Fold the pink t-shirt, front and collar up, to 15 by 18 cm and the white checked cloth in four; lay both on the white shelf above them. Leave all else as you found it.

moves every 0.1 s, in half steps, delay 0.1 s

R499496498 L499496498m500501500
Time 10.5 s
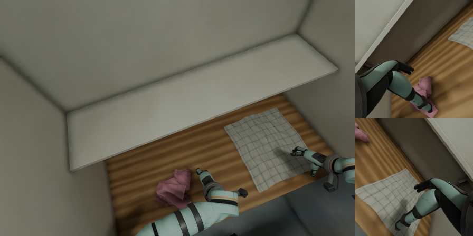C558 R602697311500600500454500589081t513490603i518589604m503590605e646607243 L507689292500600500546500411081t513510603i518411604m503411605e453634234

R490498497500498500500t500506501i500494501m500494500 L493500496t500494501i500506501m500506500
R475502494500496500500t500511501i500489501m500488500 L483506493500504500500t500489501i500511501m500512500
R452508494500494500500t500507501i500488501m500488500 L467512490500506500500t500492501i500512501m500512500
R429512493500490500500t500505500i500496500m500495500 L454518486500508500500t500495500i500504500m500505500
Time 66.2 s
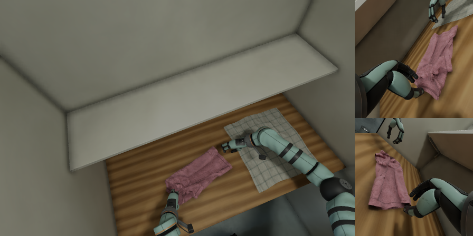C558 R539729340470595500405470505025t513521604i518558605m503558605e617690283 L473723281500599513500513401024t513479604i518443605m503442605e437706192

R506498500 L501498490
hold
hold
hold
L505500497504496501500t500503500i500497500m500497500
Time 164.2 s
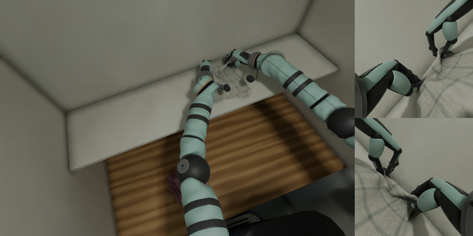C558 R539654411461585535448448568000t515537602i518548606m505545606e608632319 L515654402507585552505552415000t512469604i519459605m503453603e496629287

R501502494t501517491i499483492m499494495 L496504496t504477489i497516491m501504498
R500504496t499499500i499498498m499504499 L494506495t502495498i499498499m501496501
R500504496502500500500t498485503i501508500m499510500 L494506495t501508501i500485501m501490502
R501502494t498482503i502509500m499511500 L495504493t501512501i499484500m500490502
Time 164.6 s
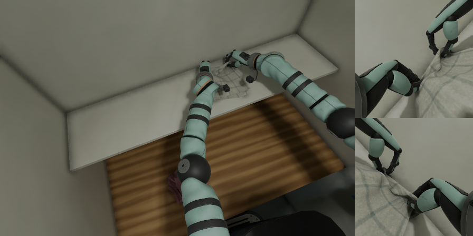C558 R539655412460585535448448567003t514534603i516550605m504549605e607632319 L514655402507585552505552415005t512469603i518454605m504448605e496629287

R501502494i502509500m499509500 L497502494t501513501i499485499m500493501
Ri501504500 Lt500512501i500494499m500497500
Rt499492501i501501500 Lt499512501i500499500m500500499
Rt499491501 L500502496m500501500
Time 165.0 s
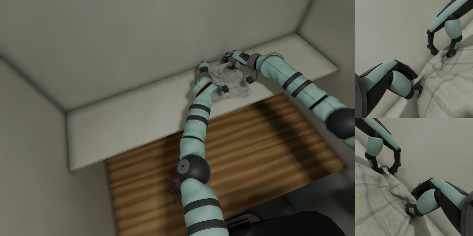C558 R539655412460584536448447567020t513525604i518558605m503558605e607632319 L513655402507585553505552415022t514476603i518441605m504442605e496630287

Rt499491501 Lt499511501
Rt499490501m500499500 Lt499507501
R501502494 Lt500499500i500503499m500501499
Rt499490501 Lt500493500i500506499m500503499
Rt499490501 Lt500491499i500506499m500503499
Rt499489502 Li500505499m500503499
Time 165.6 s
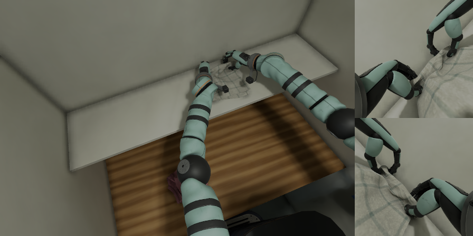C558 R539655412460584536448447567022t513523603i518558605m503557605e607632319 L513656402507585552505552415014t514472603i518446604m504444605e496630287

Lt500498500i500502500
Rt499489502 Lt500502501m500502500
L502498496502500500500t499504502i500498501m500501501
R500504496502502502500t499488502 L502496498504500500500
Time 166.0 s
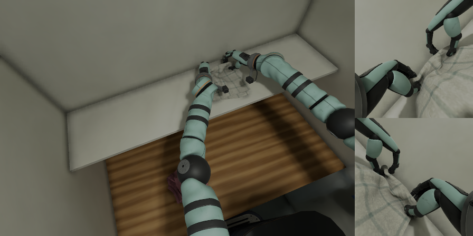C558 R539655412460584536448447567022t513523604i518558605m503557605e607632319 L513656402506585553505552415009t513469603i518449604m504446604e496630287

R500502500504502504500 L500494502508500501500t500504501
R500498504507500507500 L497490506514498499500t500503501m500501500
R497494508513502509500 L497484510518498500500
R497486508515502512500 L497478510518498500500
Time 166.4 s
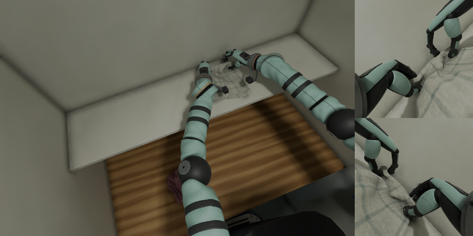C558 R538654413457581540451442565028t513517606i518558605m503557605e606632318 L513654404506580559506559419013t513472604i518447605m504447605e497631287

R499476506513500509500t499495500 L497470506516498500500t500501500
R502460496506500505500t499499499 L498460496
R508448485500500500500t500506499 L500450484498500500500
R510450477494500495500t500508499 L503448474492500501500e468478499
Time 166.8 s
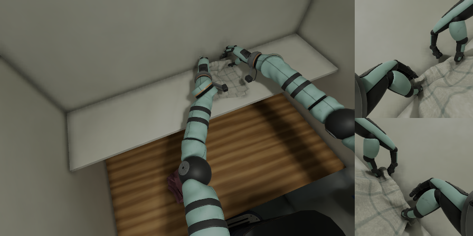C558 R538648415453576545454436561033t512512605i518558605m503557605e609633319 L512648405505575566506565424014t513473604i518447605m504447605e494632286

R513454473493500493500t500507499 L503454470490502501500
R515458471491498493500 L499462468488502499500
R517464474489498491500 L499466468486502499500t500503500i500498500m500497500
R517466472489500491500 L500466466486502501500t500506500i500496500m500495500
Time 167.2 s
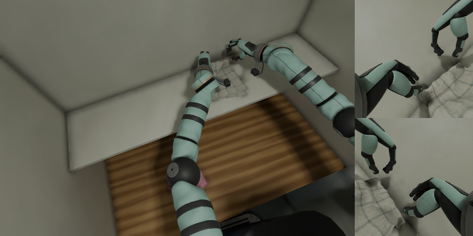C558 R541639410457581540451442565025t512520604i518558605m503557605e615632320 L513638399506581559506559419014t513473604i518447605m504447605e487628285

R515472473491500493500 L497472468488500501500
R508484483 L498484480492500499500
R503494492498498498500 L501494492
hold
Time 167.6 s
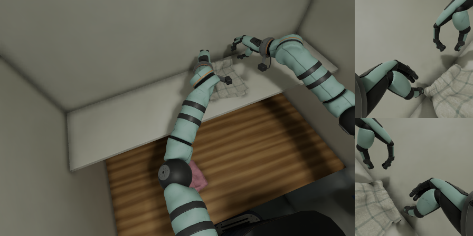C558 R544634406461585535448448568025t512520604i518558605m503557605e617632321 L512634394506585553505553415024t513479604i518443605m504442605e484627284

hold
R501502494498502498500 L501502494498498502500
R501508490496504496500 L501508490494496501500
R502514484495506491500 L503514486490494503500
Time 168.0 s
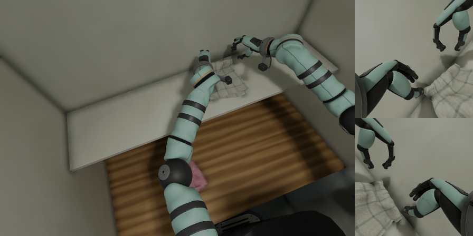C558 R544635406462586534448450569025t512520604i518558605m503557605e617632320 L512635394505586551506551414024t513479604i518443605m504442605e484627284

R502520482493508487500 L504520482485492505500
R502524482492508485500 L504524482483492504500
R502524482492508485500 L504526482483492504500
R500524482491510487500 L504524482485492505500
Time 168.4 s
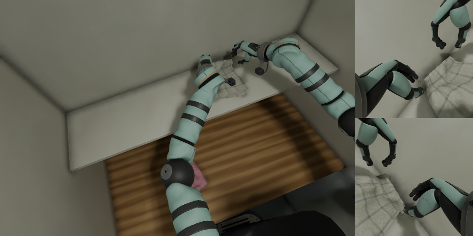C558 R545641402473591531448459574025t512520604i518558605m503557605e616634320 L513641391500591542510542410024t513479604i518443605m504442605e486628284

R500520482493508489500 L504522484486492503500
R501514486495506491500 L501516488490494503500
R501508490495504493500 L501506490494496503500
L503502492
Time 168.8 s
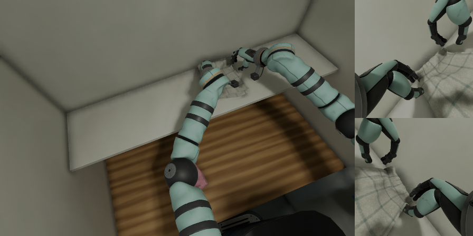C558 R545646400482594528449467580025t512520604i518558605m503557605e615635319 L513646388495594533514533407024t513479604i518443605m504442605e488629285

R500498496 L502498496
hold
hold
R500496496
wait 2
L499496494
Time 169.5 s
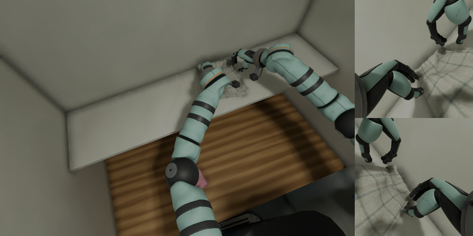C558 R545646399482595527449468580025t512520604i518558605m503557605e615634319 L513646388495594533514533407024t513479604i518443605m504442605e488629285

hold
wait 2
Lt504498501i500496501
Lt523488498i501481500m500488503
Lt539472488i503458493m500467503
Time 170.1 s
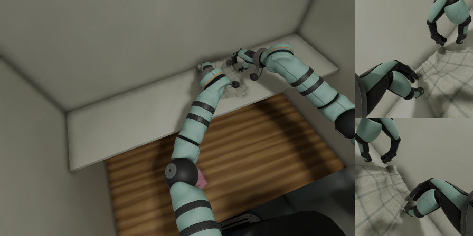C558 R545646399482595527449468580025t512520604i518558605m503557605e615634319 L513646387495594533514533407025t516478605i518440606m504442605e488629285

Lt538457474i504451483m500443490
Lt518451464i503461480m500446480
Lt496458468i502478484m500465479
Lt489475481i501490491
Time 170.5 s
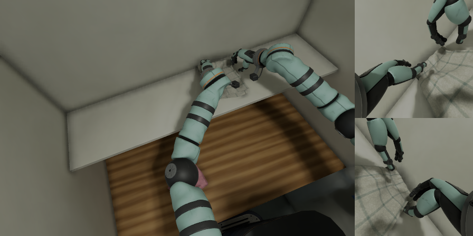C558 R545646399482595527449468580025t512520604i518558605m503557605e615634319 L513646387495594533514533407034t559430575i522387589m503381595e488629285

Lt492490493i501495494m500494494
Lt494497500
Rt504502500i500503501m500501501 Lt496498500i500498498
Rt523513498i501519500m500510503
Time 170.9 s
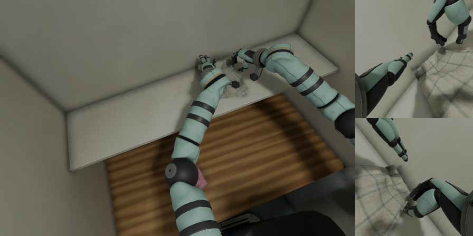C558 R545646399482595527449468580025t512520604i518558605m503557605e615634319 L513646387495594533514533407025t549414563i523380582m503372586e488629285

Rt539529488i503541492m500536502
Rt539543474i503549482m500558489
Rt518550464i503539480m501555480 Lt501500500
Rt497541468i502522484m501534480
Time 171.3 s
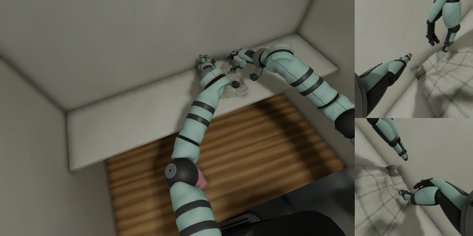C558 R545646399482595527449468580038t557553588i521604595m503605604e615634319 L513646387495594533514533407025t547413563i522379581m503371586e488629285

Rt489525480i501510491
Rt490511493i501505495m500506494
Rt494504498i500503497m500503497 Lt499500500
R500502496t496501501 L500502498
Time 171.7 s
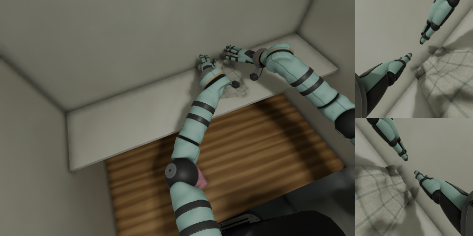C558 R545646399482595527449468580025t549586562i523619582m504629586e615634319 L513646387495594533514533407025t548413562i522379581m503371586e488629285

R500510496t500500501m500500499 L502510498
R500522498502500500500t499500500 L502522498
R500536500t500500499 L502534500t498499500
R500544502502500500500t498501499 L502542502502498500500t499499500
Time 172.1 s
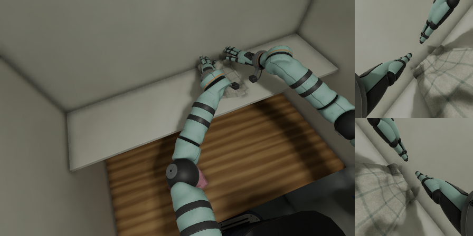C558 R545650400482594528449467580026t548586563i522620581m504629585e615637318 L514650388495594533514533407025t547413562i522379581m503371586e489631285

R498544502t499501500 L500546502t501500500
R498542502502500502500m500500501 L500544504
R498540504 L499540506
R496534504t499500500 L498534504
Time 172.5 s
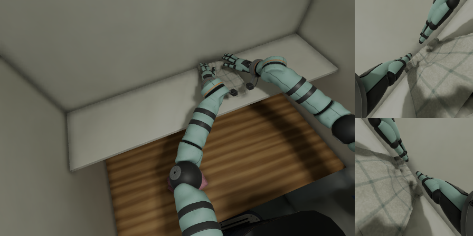C558 R544662401481594529449466579025t547587563i522620581m504629585e614641317 L514662390495594533514534407025t548413562i522379581m503371586e492635284

R498522504t501500500 L498522502
R498510500t500500499m500500499 L500510500t499500500
Rt501500500 L500502498
Rm500500499
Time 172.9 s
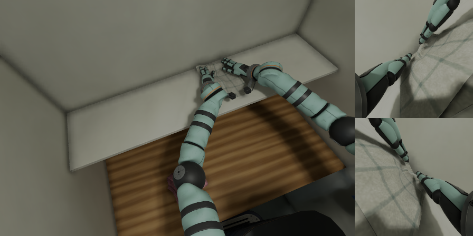C558 R544666402482594529449466579025t547587562i522620581m504629586e613641316 L514666391495594533514534407025t547413562i522379581m503371586e493635284

hold
Rt499500500
L500496496
hold
hold
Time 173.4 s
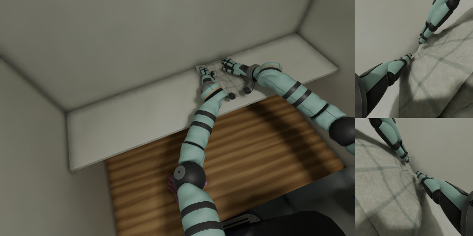C558 R544666402481594529449466579025t546587562i522620581m504629585e613641316 L513666391495594533514534407025t547413562i522379581m503371586e493635284

hold
R500498496 L500498496
R500502496 L500502496
R500504496 L500504496
R500504496 L498504496
R500504496 L498504496502502500500
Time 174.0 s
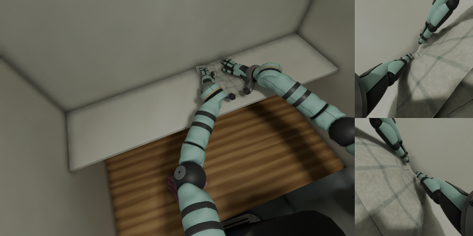C558 R544667402481594529449466579025t546587562i522620581m504629585e613641316 L513667391495594533514534407025t547413562i522379581m503371586e493636284

R500504496 L500504498
R500506496 L500504498
R500506498 L500504496
R500504498 L500506496
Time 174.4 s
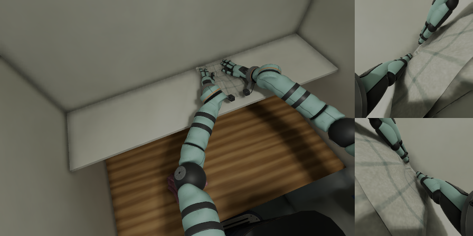C558 R544669402481594529449466579025t546587562i522620581m504629585e612642316 L513669391495594534514534407025t547413562i522379581m503371585e493637284

R500502496 L500506496m501500500
R500502496 L498504496
Rm500500501 Lm501502502
L500500498
